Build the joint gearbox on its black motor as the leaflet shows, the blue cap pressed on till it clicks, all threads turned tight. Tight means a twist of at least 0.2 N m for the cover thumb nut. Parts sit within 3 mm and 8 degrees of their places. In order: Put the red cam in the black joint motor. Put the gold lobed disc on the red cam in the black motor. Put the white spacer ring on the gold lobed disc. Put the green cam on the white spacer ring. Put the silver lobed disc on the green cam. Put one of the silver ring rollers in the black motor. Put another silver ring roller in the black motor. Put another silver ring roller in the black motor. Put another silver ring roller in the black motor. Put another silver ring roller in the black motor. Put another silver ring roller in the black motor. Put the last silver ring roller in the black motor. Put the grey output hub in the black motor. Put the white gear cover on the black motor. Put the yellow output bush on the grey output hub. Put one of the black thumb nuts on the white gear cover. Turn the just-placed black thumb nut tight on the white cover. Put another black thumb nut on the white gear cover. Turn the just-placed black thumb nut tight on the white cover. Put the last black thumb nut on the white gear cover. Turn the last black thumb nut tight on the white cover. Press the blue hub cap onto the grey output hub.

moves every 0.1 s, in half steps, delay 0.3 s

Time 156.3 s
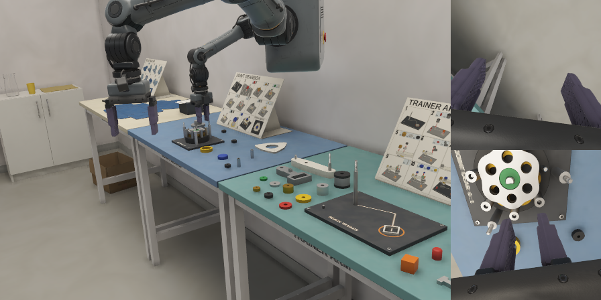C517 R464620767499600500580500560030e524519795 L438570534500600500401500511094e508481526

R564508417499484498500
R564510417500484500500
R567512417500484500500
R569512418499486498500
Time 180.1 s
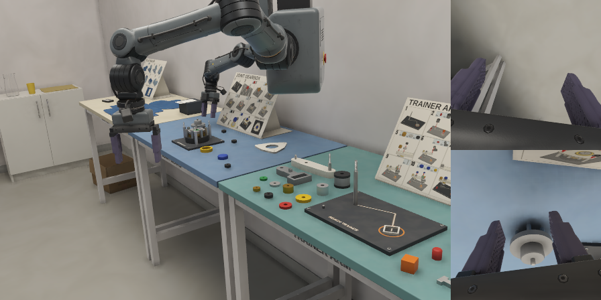C517 R465634848483597481575500434056e516550788 L438588534500600500401500511094e508499526

R500476500
R497452499
R491448494503500498500
R484458480507500493500
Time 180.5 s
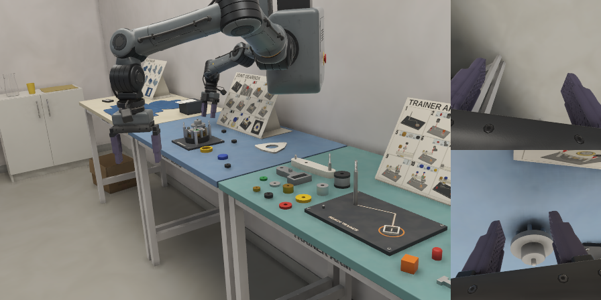C517 R465634847483597481575500434056e516550788 L438588534500600500401500511094e508499526

R466480458514500485500
R451506444521498478500
R450528442521498478500
R460542452517500483500
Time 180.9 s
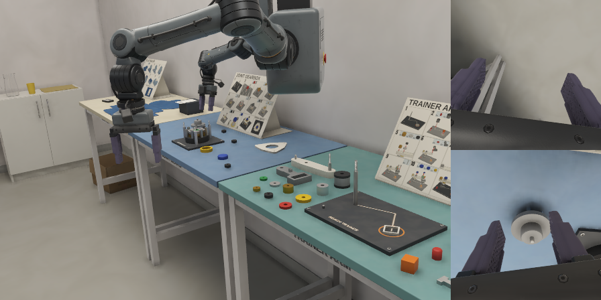C517 R462624845486598485575501433056e515540789 L438588534500600500401500511094e508499526

R479546473510500490500
R494542492
R500536500
R499532503
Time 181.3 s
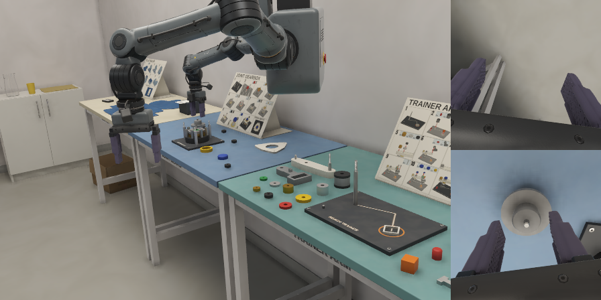C517 R452630834500600499575500434056e505540781 L438588534500600500401500511094e508499526

R497520499
hold
hold
R501498502500500500460
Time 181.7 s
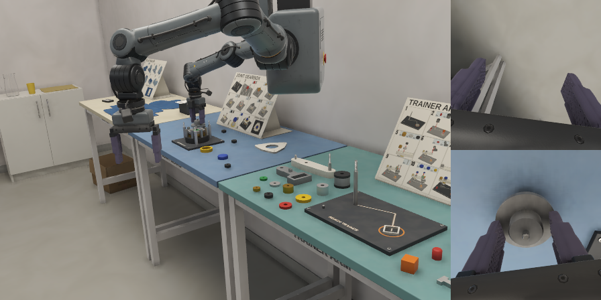C517 R452638833501600500575499434056e503547777 L438588534500600500401500511094e508499526

R500500500500500500460
R500500500500500500460
hold
R500500500
R500500500500500500460
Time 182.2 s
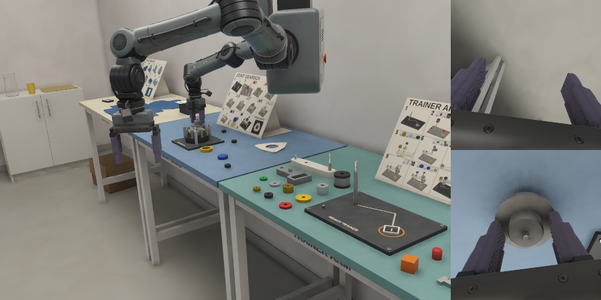C517 R452638834500600500575500434056e503548777 L438588534500600500401500511094e508499526

R500500500500500500490
R500500500500500500490
R500500500500500500490
hold
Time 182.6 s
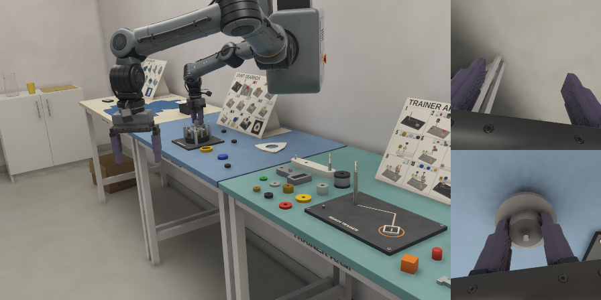C517 R452638834500600500575500434038e503548777 L438588534500600500401500511094e508499526

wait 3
R501474497
R501450494
R500440476500498500500e530426543
R503440449500494500500
R504442424500492500500
R503450410500490500500
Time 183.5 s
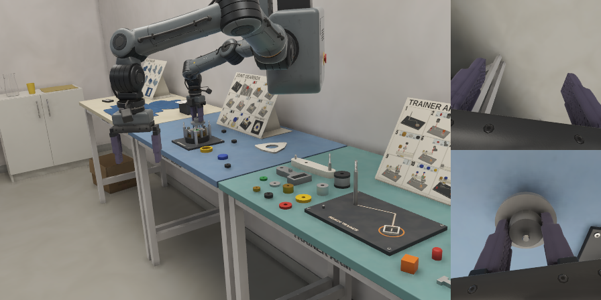C517 R452635833500600500575500434038e504543779 L438588533500600500401500511094e509499526

R502458404497488499500
R503466403497490499500
R505472402499490498500e522476511
R505476399499490498500e513478505
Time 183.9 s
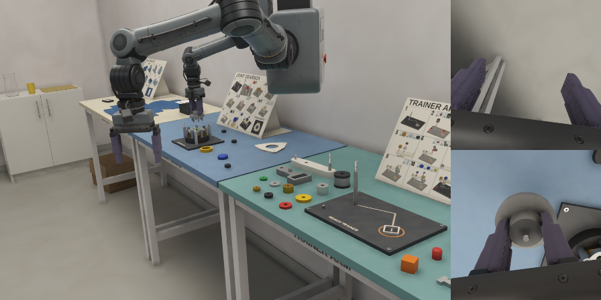C517 R453621818500600501579501439038e518527791 L438588534500600500401500511094e509499526

R504482397498490501500e506484501
R504490400498490501500
R506502413499490498500
R505516433499492498500
